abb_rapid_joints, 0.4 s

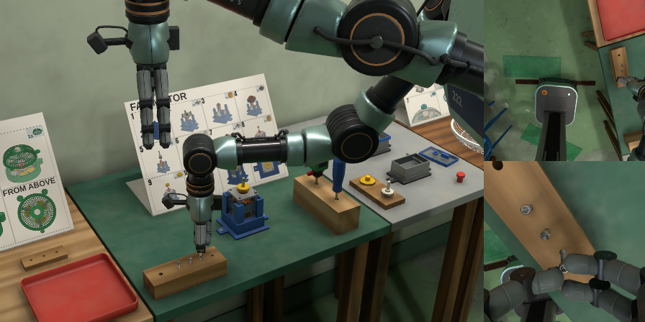R joints 25 7 63 6 -89 95, 522 -295 77, -1 0 -100, -15 -99 0, 0, tips 0 -9 129, 12 8 131, -12 5 129. L joints 99 -22 10 5 -108 116, 619 -4 545, 2 -2 -100, 4 -100 2, 126, tips 0 75 146, 12 -74 147, -12 -74 147. Torso joints 908. Base. Camera 630 883 964, -14 -86 -49, -99 16 1
T_ROB_R: MoveAbsJ [24.6,7.0,62.7,6.4,-88.9,95.3], vmax, fine, tool0;
T_ROB_R: g_MoveTo 0.0;
T_ROB_R: Set_thumb [0.0,-9.2,128.8];
T_ROB_R: Set_index [11.5,8.2,130.6];
T_ROB_R: Set_middle [-11.5,4.6,129.1];
T_ROB_L: MoveAbsJ [99.1,-22.4,10.1,4.5,-108.2,116.0], vmax, fine, tool0;
T_ROB_L: g_MoveTo 126.1;
T_ROB_L: Set_thumb [0.0,75.0,145.5];
T_ROB_L: Set_index [11.5,-74.0,146.6];
T_ROB_L: Set_middle [-11.5,-74.0,146.6];
Set_torso [908.4];
Set_base [0.0,0.0,0.0];

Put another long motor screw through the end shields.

T_ROB_R: MoveAbsJ [24.5,7.0,63.4,6.4,-89.4,95.4], vmax, fine, tool0;
T_ROB_R: Set_thumb [0.0,-7.4,127.5];
T_ROB_R: Set_index [11.5,5.1,128.8];
T_ROB_R: Set_middle [-11.5,4.9,129.0];
T_ROB_L: MoveAbsJ [94.1,-22.6,19.2,2.7,-112.8,116.2], vmax, fine, tool0;
T_ROB_L: Set_thumb [0.0,75.1,145.4];
T_ROB_L: Set_index [11.5,-74.1,146.5];
T_ROB_L: Set_middle [-11.5,-74.1,146.5];
Set_base [-0.1,0.0,0.0];
